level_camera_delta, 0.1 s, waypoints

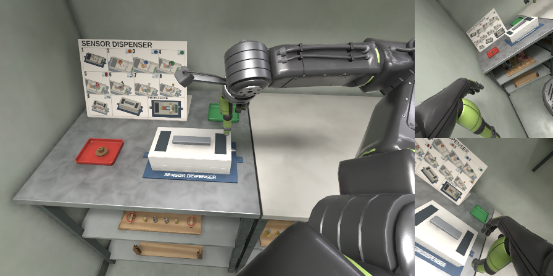R 50 337 401, -1 100 2, 5 -2 100, 60, tips 15 9 124, 24 85 125, 7 85 126, -10 40 66, -21 39 60. L -480 267 -124, 0 100 0, 7 0 -100, 96, tips 15 12 123, 21 -106 124, 4 -106 125, -13 -107 122, -28 -104 102. Base. Head -36 45. Camera 1343, 0 71 71, 100 0 0

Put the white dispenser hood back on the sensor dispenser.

R510494495500500499499t500500500i500501501m500501500l500500500 L500501501500499500500 B500500500 E501500
